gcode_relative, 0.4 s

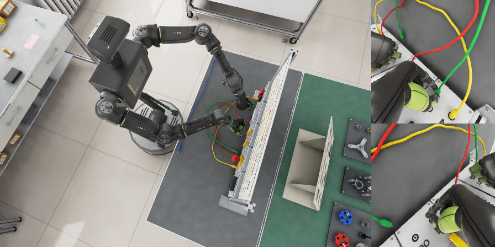R 704 -37 76, 71 -43 -56, 13 86 -50, 0, tips 9 46 121, 21 45 124, 7 44 70, -10 41 62, -21 40 56. L 706 153 76, 75 31 -58, -3 90 43, 0, tips 13 -37 123, 17 -57 125, 7 -45 62, -10 -43 56, -22 -42 51. Base. Camera 605 -412 1290, -17 26 -95, 93 36 -7

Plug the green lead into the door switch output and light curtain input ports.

T1 G91 G1 X-0.4 Y0.0 Z0.3
T1 M100 (middle) 0.0 0.0 -1.2
T2 G91 G1 X8.6 Y-0.4 Z0.4 A0.0 B-0.7 C1.7 S0.0
T2 M100 (thumb) 0.8 -7.5 -4.1
T2 M100 (index) 1.5 7.2 -4.5
